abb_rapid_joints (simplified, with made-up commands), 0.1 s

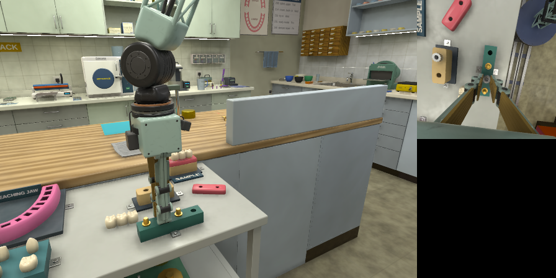R joints -48 41 113 0 27 -42, 502 526 59, 0 0 -100, -100 0 0, 22. Torso joints 165. Camera -17 657 408, 85 -43 -31, -45 -89 -1
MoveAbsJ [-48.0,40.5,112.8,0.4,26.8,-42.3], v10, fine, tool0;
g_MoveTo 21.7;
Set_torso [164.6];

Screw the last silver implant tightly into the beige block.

MoveAbsJ [-48.0,40.0,112.8,0.4,27.4,-42.3], v20, fine, tool0;
g_MoveTo 0.0;
